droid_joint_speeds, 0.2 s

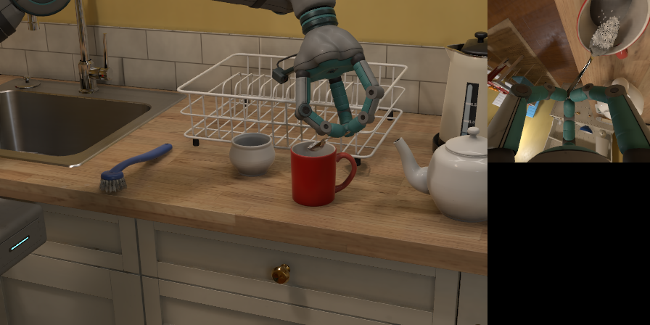R joints -42 40 8 56 -34 78 5, 689 317 1061, 38 -40 -83, 71 70 -1, 7, tips 0 -14 161, 11 7 160, -11 7 160. Camera 1008 -841 1505, -37 85 -38, 92 39 -3

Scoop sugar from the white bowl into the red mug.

[-0.21, -0.24, 0.21, 0.35, -0.70, -0.11, 0.51, 1.00, 0.000, 0.000, 0.000, 0.000, 0.000, 0.000, 0.000, 0.000, 0.000]
